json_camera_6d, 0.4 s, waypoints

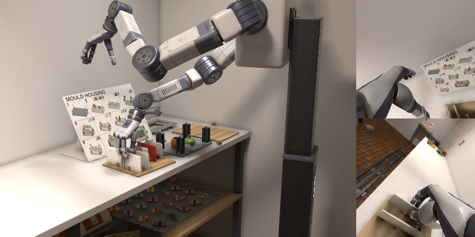R -199 143 1847, 0 97 25, -64 19 -74, 12, tips 15 34 125, 24 61 125, 6 61 125, -10 40 66, -22 39 59. L -307 -227 1856, 0 97 25, 91 10 -39, 96, tips 15 12 123, 21 -106 124, 4 -106 125, -13 -107 122, -28 -104 102. Base. Camera 666, 0 -97 -25
{"right": {"position": [-0.199, 0.143, 1.847], "rotation": [0.767, 0.157, -0.622, -0.642, 0.193, -0.742], "gripper": 0.012, "thumb": [0.015, 0.034, 0.125], "index": [0.024, 0.061, 0.125], "middle": [0.006, 0.061, 0.125], "ring": [-0.010, 0.040, 0.066], "little": [-0.022, 0.039, 0.059]}, "left": {"position": [-0.307, -0.227, 1.856], "rotation": [0.405, -0.224, 0.886, 0.914, 0.101, -0.392], "gripper": 0.096, "thumb": [0.015, 0.012, 0.123], "index": [0.021, -0.106, 0.124], "middle": [0.004, -0.106, 0.125], "ring": [-0.013, -0.107, 0.122], "little": [-0.028, -0.104, 0.102]}, "base": [0.000, 0.000, 0.000]}

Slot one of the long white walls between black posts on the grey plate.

{"right": {"position": [-0.199, 0.143, 1.847], "rotation": [0.766, 0.157, -0.623, -0.642, 0.192, -0.742], "gripper": 0.000, "thumb": [0.015, 0.041, 0.125], "index": [0.024, 0.052, 0.126], "middle": [0.006, 0.052, 0.125], "ring": [-0.010, 0.040, 0.066], "little": [-0.021, 0.039, 0.060]}, "left": {"position": [-0.307, -0.227, 1.857], "rotation": [0.405, -0.225, 0.886, 0.914, 0.100, -0.392], "gripper": 0.096, "thumb": [0.015, 0.012, 0.123], "index": [0.021, -0.106, 0.124], "middle": [0.004, -0.106, 0.125], "ring": [-0.013, -0.107, 0.122], "little": [-0.028, -0.104, 0.102]}, "base": [0.000, 0.000, 0.000]}
